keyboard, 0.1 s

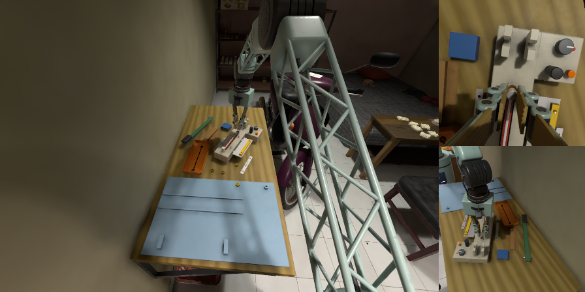R 120 645 895, 0 100 0, 87 0 -49, 17. Camera 760, 0 68 74, 100 0 0

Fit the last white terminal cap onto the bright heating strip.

> f4 x16
